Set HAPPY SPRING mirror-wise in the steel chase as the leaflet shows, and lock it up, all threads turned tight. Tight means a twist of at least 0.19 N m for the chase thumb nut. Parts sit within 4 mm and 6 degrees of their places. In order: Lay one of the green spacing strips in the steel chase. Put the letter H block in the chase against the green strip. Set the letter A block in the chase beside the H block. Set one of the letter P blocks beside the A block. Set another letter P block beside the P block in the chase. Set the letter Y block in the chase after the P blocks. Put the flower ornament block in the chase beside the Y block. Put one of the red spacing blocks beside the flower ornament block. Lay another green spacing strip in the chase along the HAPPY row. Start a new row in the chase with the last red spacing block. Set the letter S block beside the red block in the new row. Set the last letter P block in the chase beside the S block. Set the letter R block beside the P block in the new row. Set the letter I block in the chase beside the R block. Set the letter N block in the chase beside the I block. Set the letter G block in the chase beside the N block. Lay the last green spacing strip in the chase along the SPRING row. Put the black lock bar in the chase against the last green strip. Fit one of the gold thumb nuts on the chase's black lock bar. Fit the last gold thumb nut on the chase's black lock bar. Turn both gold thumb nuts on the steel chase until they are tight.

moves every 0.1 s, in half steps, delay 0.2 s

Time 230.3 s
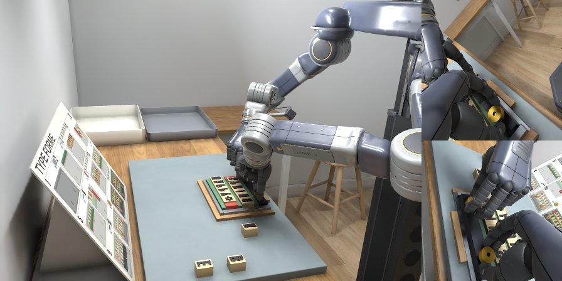C521 R528612494498600494458493410023t515527624i524565625m507566625r490540566l479539559e556581595 L534612470501600507491507401022t515473624i524436625m507435625r490460566l479461559e587557391

R503500500500510503500t501510497i499495498m500496498r500500499l500501499 L500498500500512500500t500495499i499503499m500502499e486492505
R503500500500522500500t502520495i498491497m499491496r500500497l500501498e509516489 L500500500500522500500t501484496i499508498m499506497r500500497l500500498
R503500500500538500500t503527491i498487495m499488494l501500497 L500500500499538501500t502476492i498513496m499510494
R503500500500552500500m499487494r500500497l501501497 L501498501499552501500t501483495i499510497m499508496l501500497
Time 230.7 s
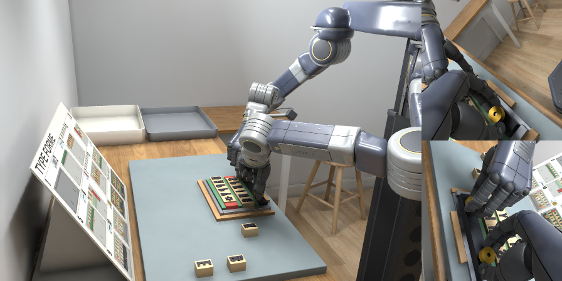C521 R528612494496600494456493410021t515527624i524563626m507563626r490540566l479539559e557582595 L534612470501600507489507401021t515473624i524436625m507438626r490460566l479460559e585556392

R501498499500558500500t504522493i498489497m499487495r500500497 L501498501499558501500t500484495i498512497m500509497r500500497e443484538
R501498499500560500500t506518494i499492497m499488495r500500497l500500498 L503498503496558501500t499481494i498514496l501499498
R500498500501560501500t508521493i498491497m500487494r500500497l500500498 L503498503494558503500t497479492i498516495m500509496r500500497l500500498
R500498500501556501500t509524492i498490497m500487494l500500498 L503500503497556503500t496476491i498517494m500509496r500500497l500500498
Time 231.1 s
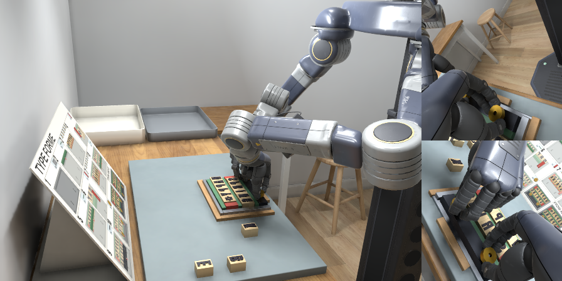C521 R528612494495600495427493432016t511530624i524560625m506563625r490540562l479540556e562590587 L534612470503600505454506411016t519469624i524436626m505440624r490460563l479460557e576555398

R501498501501546501500t510525491m500486494r500501497l500501498 L503500500497548503500t493476491l500500498e463482533
R501500501501534501500t512525491l500501498 L504498499497534503500m501506497r499499497l500499498
R500500503500520500500t513525491i497491496m499485493 L504498499499518501500t489477491l500499498
Rt514525491r499501499l500501499
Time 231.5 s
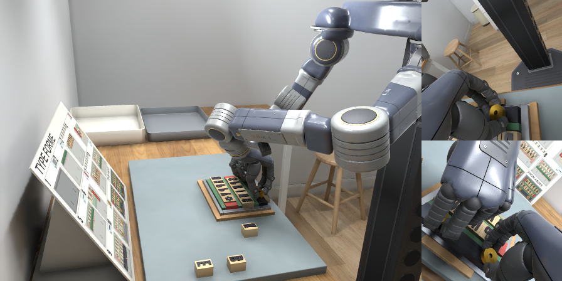C521 R528612493494600498406493466015t508531623i524559625m506563625r490540559l479540553e566598573 L533612470502600502423503436013t524468624i525436626m505443624r491460559l479460554e566551406

Lt487477491m501505498r500499499l500499498
Rt515525491r500501499l500501499
Rt512519494i498493497m500488495r500501499 Lt495483494i497513496m500504498r500499499
R500494506t504507499i499497500m500496499r501500500 L504496499t496494498i499504499m500501499r499500500l500500501
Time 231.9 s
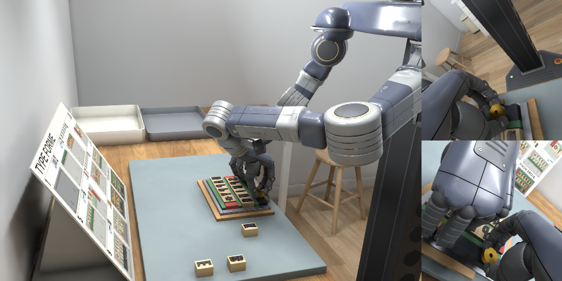C521 R528612493494600498404493474015t508531623i524559624m506563625r490542557l478541552e567599571 L533612470502600502418502442013t524468624i525436626m505443624r490459557l478459552e564550408

R498490507501500501500t499499500i500501500m500501500r500499501l500499501 L504492499t500501500i500499500m500499500r500501501
R498488507500492503500t499498500i500502500m500502500 L504488499t500502500i500498500m500498500l500501501
R500488506499478501500t500497499i499502499m500503499e492488526 L504484499t500503500i500497500m500497500
R504494502500452500500t500497500i500503500m500505500e487476555 L504486499t500504500i500497500m500496500
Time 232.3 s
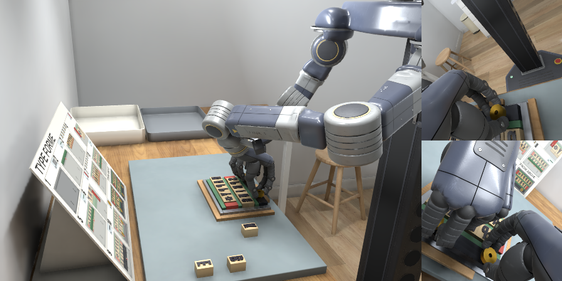C521 R528612493494600498404494474017t509530624i525561625m506564626r491542557l478542551e566599571 L533612470502600502418502442016t524469624i525435626m505442624r490458557l478458552e564550408

R503500500501428499500t500497500i500503500m500503500 L504490499500500500500t496504500i500497499m501493500r500500503l501501503
R500504500500416500500t501498500i500503500r500500501 Lt494503500i499499499r500501504
R500504503500416500500t503499500i500503500r500500503l500500502 Lt493501500m501495500
R500506503499434499500t505500501r500499503l500500503 Lt495500500i499501500m501498501r500500502l500500502
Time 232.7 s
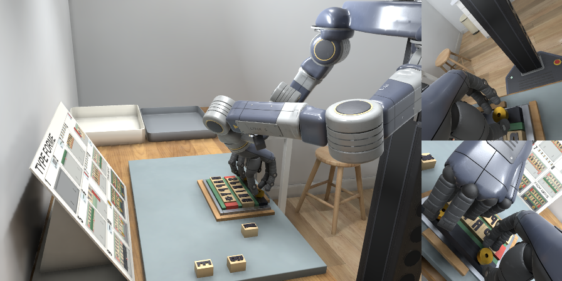C521 R528611494494600497418494444025t508526623i525564625m506568625r490541557l478541552e564594581 L534609470502600501418502443024t523473624i525431626m505437624r490459558l478460553e564549407

R500506500497454500500t505500501i499502501l501499503 Lr500500502
R501502499497476500500r500500502 Lt498500500r500500502l500500502
Rr500500502l501498503 Lr500500502
Rm501501500r500500502 Lr500500502l500500502
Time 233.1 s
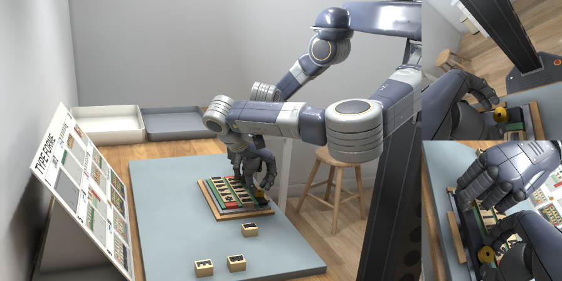C521 R528612494497600495451494413027t512526624i525567625m506568625r490540560l478541554e558583594 L534609470502600501418502443028t516474624i524432625m506432625r490460562l478460556e564549407

R503500500500500500500r500500502l500499502 Lr500500502
Rr500500502l500500502 Lr500500502
Rm500501501r500500502 Ll501500501
Rr500500502
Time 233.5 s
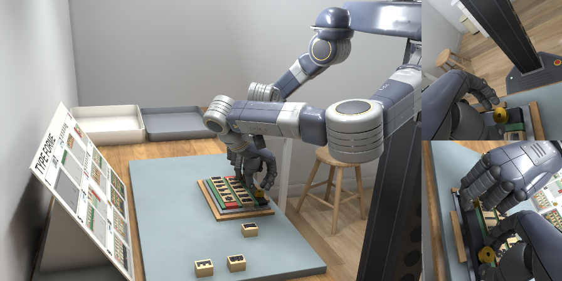C521 R528612494497600494457493410027t514526624i523568626m506567625r490540563l479539557e558583595 L534609470502600501418502443027t515474624i524432625m507432625r490460565l478460558e564549407

Rt501505500i500494500m500496501r500500502l500500501
R504502499 Ll500501501
Rt501505500i500494500m500495500
Rt501500500i500498500m500494500
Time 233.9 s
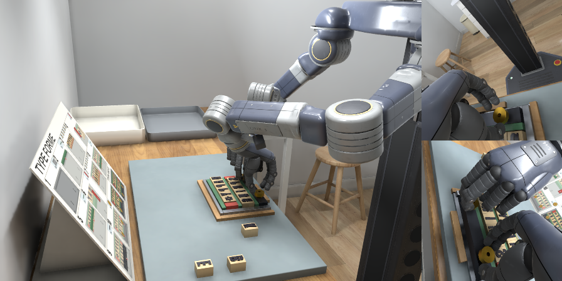C521 R528612494497600493457493410025t514526624i523567626m506567625r490540565l478539559e558583595 L534609470502600501418502443027t515474624i524432625m507432625r490460566l479460559e564549407

R503500500500504500500t501501499i500497499m500499499
R503500500500512500500t502512497i499492498m500495498r500500499l501500499e502506493
R504500499500524500500t503522493i498488496m499491496r500500497l501500497
R504500499500540500500t504528490i498485494m499487494
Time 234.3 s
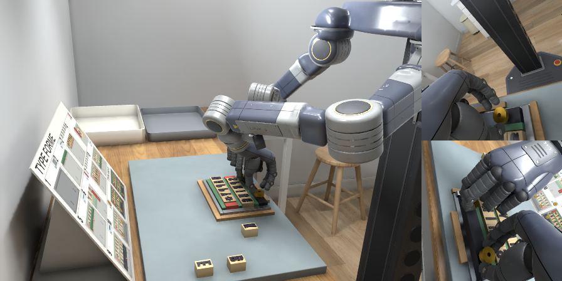C521 R528612494497600493457493410020t514528625i524563626m507563626r490540566l478539560e558583594 L534609470502600501418502443027t515474624i524432625m507432625r490460566l478461560e564549407

R503500497500554500500r500500497l501500497
R503500497501558501500i497486495m499487494r500500497l501501497
R503498497501558501500t510527490r500500497
R501498499500560500500t512527490i497489496r500500497l500500498 L500500500
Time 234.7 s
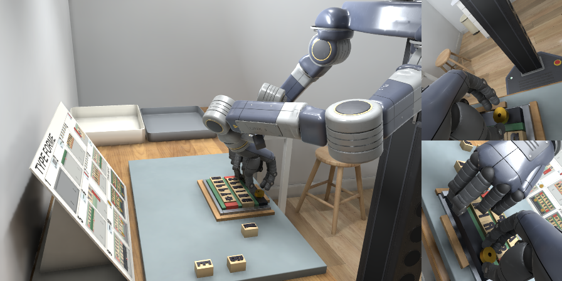C521 R528612494496600495433493426016t510530624i525560625m506563625r490540563l479539557e563590589 L534609470502600501418502443027t515474624i524432625m507432625r490460566l478461560e564549407

R499500501500558500500m499484493r500500497l500500498e513528437
R500500503501546501500
R500498503501530501500
R498498504500516500500t513526491r499501498l500501499
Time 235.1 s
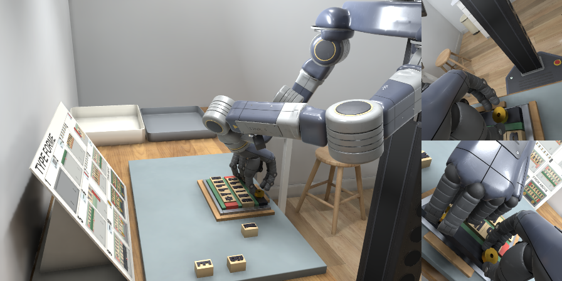C521 R529612493494600497408494461015t510531623i524558624m505564626r491540559l479539554e568598575 L534609470502600501418502443027t515474624i524432625m507432625r490460566l478461560e564549407

R498498504
hold
Rt515526490m500483492r500502499l500501499
Rt511517495i498494498m500489495r500501500 L501498501t500501500i500499500m500498500
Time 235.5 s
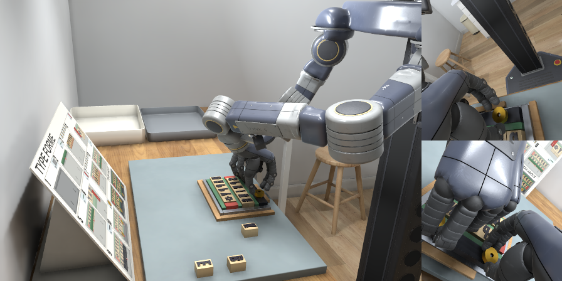C521 R529612493494600498404494474014t508532623i524557624m505564626r490541557l479541552e568600570 L534609470502600501418502443027t515474624i524432625m507432625r490460566l478461560e564549407

R498494504t503504499i499499499m500497499r500499500l500500501 L501494501
R498490504t500499500i500501500m500501500l500499501 L501490501
R498486504t500498500i500502500m500502500r500499500 L501488501
R500482503t500497500i500503500m500503500 L501486501
R501480501t501495500i500505500m500505500r500500501 L501482501
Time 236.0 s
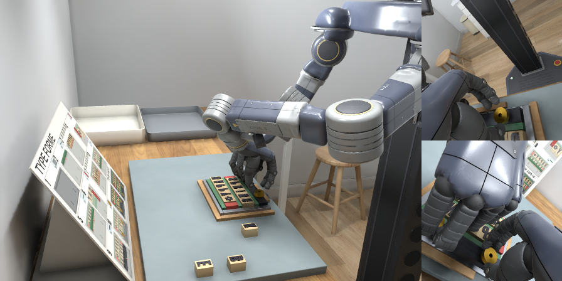C521 R529612493494600498404494474017t508530624i525559625m505565626r490540557l478541552e567599570 L534608470502600501418502443029t515475624i524431625m507431625r490460566l478461560e564549407

R503478500t504495500i500508500m501503499r500500502l501500502 L503480500
R501476499t505497501i499506501r500501505l501499505 L503476500
R501474499t505499501i499504501m501500500r500500504 L503474500
R501474501l500500503 L501474501
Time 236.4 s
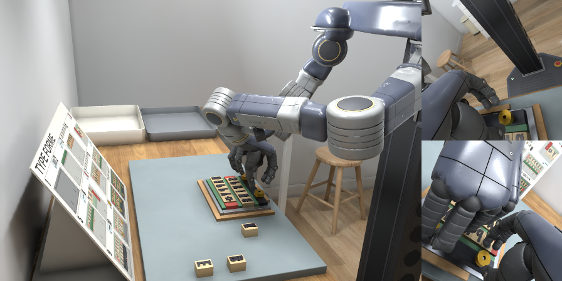C521 R528608494494600498403493475027t509525624i525565625m505570626r490540558l478540553e565599568 L534605470502600501418502443030t515475624i524431625m507431625r490460566l478461560e564547407

R503470503i500501500r500500502l500500502 L501472499e496480498
R500456508501498501500t501500500r500500502l500500502 L503462492500498500500
R493446522501494501500r500500502 L505458476500492500500
R483454547499490501500r500500502 L510468451502484496500
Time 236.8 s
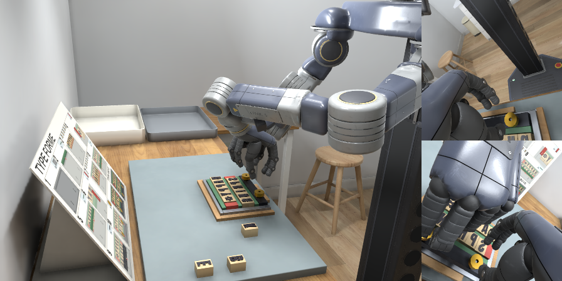C521 R528601494494600498404493474030t514524625i524569626m506570626r490540563l478540558e560597566 L534598470502600501418502443030t515475624i524431625m507430625r490460566l478461560e564544406

R474470572499486501500r500500502l501500501 L512482424503476494500e555498445
R467486595500482503500e588528547 L516492402504468496500e571500436
R463496606500478503500e612536531 L520496391504464496500e583504436
R464498603500478503500e591522523 L520498391504466496500e581508449
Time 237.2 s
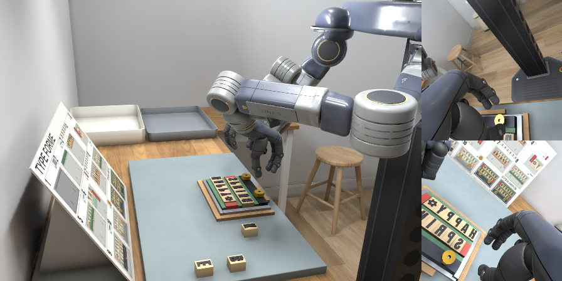C521 R523592506492600497406492466030t515524625i524569626m506570626r490540565l479539559e560596571 L535592457504600504427505431030t515475624i524431625m507430625r490460566l478461560e571542398

R464498592500482503500e557506521 L516500405504470496500e568506462
R472500568500488503500e532500517 L511502431503478497500e547502477
R485500543500492503500 L506500459500486497500
R495500521500496500500 L504498483
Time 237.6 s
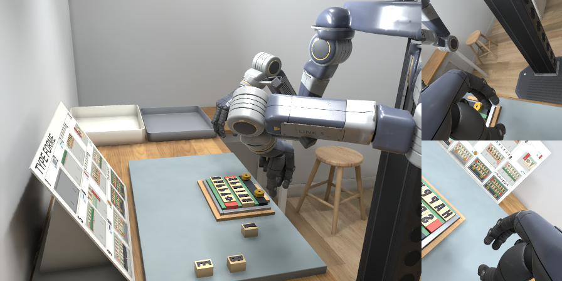C521 R515592526491599495412490453030t515524625i524569626m506570626r490540566l479539560e579601577 L539592435505600509447510416030t515475624i524431625m507430625r490460566l478461560e589543386

hold
hold
hold
hold
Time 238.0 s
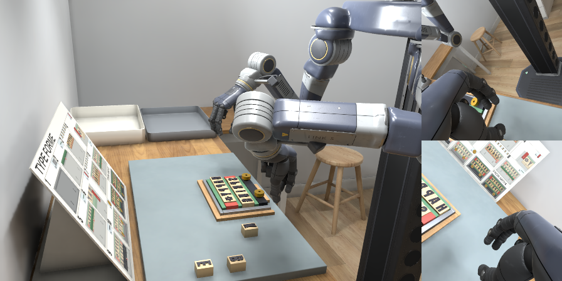C521 R514592530491599495414490450030t515524625i524569626m506570626r490540566l479539560e581601579 L540592431506599509450510414030t515475624i524431625m507430625r490460566l478461560e592543384

hold
hold
hold
hold
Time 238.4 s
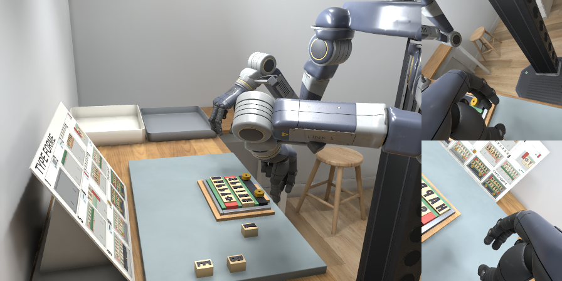C521 R514592530491599495414490450030t515524625i524569626m506570626r490540566l479539560e581601579 L540592431506599508450510414030t515475624i524431625m507430625r490460566l478461560e592543384

hold
hold
hold
hold
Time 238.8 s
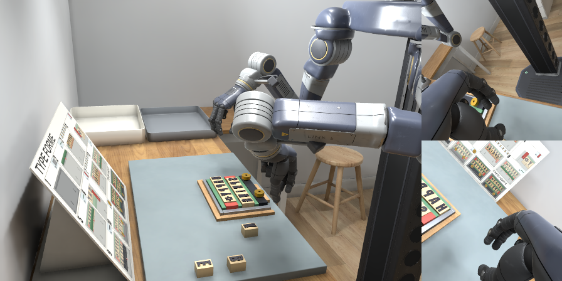C521 R514592530491599495414490450030t515524625i524569626m506570626r490540566l479539560e581601579 L540592431506599508450510414030t515475624i524431625m507430625r490460566l478461560e592543384

done
